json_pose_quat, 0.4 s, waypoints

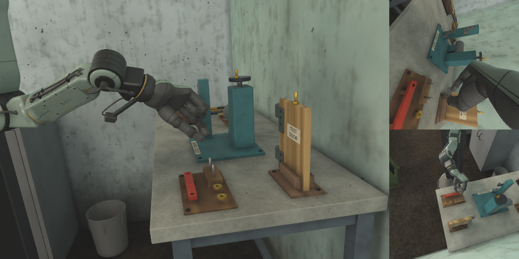R 548 20 135, 67 -15 -72, 29 96 7, 6, tips 20 38 149, 21 74 150, 8 53 90, -13 48 80. Camera 627 -657 339, -13 95 -27, 99 11 -8
{"arm": {"position": [0.548, 0.020, 0.135], "rotation": [0.371, 0.147, 0.917, -0.022], "gripper": 0.006, "thumb": [0.020, 0.038, 0.149], "index": [0.021, 0.074, 0.150], "middle": [0.008, 0.053, 0.090], "ring": [-0.013, 0.048, 0.080]}}

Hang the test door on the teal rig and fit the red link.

{"arm": {"position": [0.545, 0.061, 0.110], "rotation": [0.451, -0.014, 0.891, 0.047], "thumb": [0.020, 0.039, 0.149], "middle": [0.008, 0.052, 0.090]}}
